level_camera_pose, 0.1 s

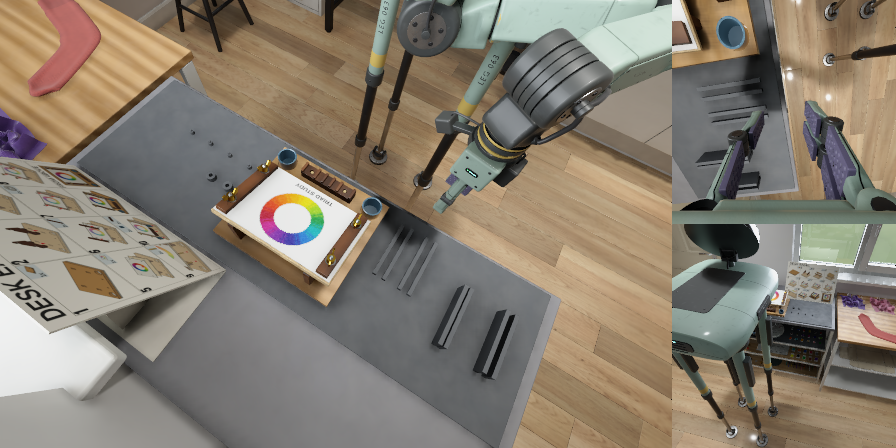R 223 463 251, -2 100 2, 66 0 75, 48. Base. Camera 1375, 4 92 38, 100 -5 0
R556616313498600502566500575048 B500500500

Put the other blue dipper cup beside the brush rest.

R559616311500600500566500575048
